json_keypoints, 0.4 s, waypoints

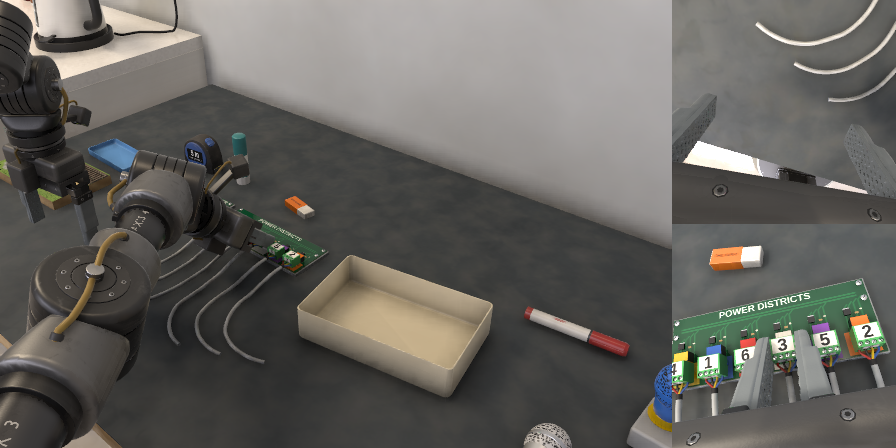R 806 48 31, 73 -10 -68, -14 -99 0, 19. L 602 233 105, 0 0 -100, 0 -100 0, 110. Camera 153 -529 619, 70 46 -55, 54 -84 -2
{"right": {"points": [718.8, 60.2, 112.4, 808.9, 67.5, 31.1, 803.5, 28.4, 31.2]}, "left": {"points": [602.3, 233.0, 224.8, 601.8, 167.9, 104.9, 601.8, 297.9, 104.8]}}

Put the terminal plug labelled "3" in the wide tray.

{"right": {"points": [692.2, 52.4, 225.0, 780.7, 45.9, 143.6, 776.7, 26.1, 143.2]}, "left": {"points": [600.0, 232.7, 226.4, 599.9, 167.6, 106.4, 599.9, 297.6, 106.3]}}
